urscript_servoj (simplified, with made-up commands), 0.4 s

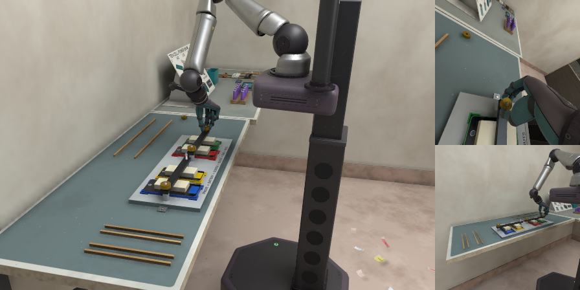R joints 17 63 37 118 101 -70 4, 368 -15 65, 0 0 -100, -21 -98 0, 20, tips 15 29 124, 24 63 125, 6 64 125, -10 42 56, -22 42 51. Torso joints 793. Base. Camera -135 1280 573, 30 -87 -39, -94 -33 1
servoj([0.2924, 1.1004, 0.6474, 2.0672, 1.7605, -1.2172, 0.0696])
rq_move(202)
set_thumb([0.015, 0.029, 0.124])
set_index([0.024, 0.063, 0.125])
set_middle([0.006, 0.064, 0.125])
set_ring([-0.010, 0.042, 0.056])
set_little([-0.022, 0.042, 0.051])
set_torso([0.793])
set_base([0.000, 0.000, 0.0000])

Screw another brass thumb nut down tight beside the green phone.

servoj([0.3488, 1.1282, 0.6736, 1.9536, 1.9896, -1.2529, 0.1774])
rq_move(242)
set_thumb([0.019, 0.062, 0.110])
set_index([0.021, 0.048, 0.119])
set_middle([0.006, 0.048, 0.118])
set_ring([-0.010, 0.043, 0.055])
set_base([0.000, 0.000, -0.0001])
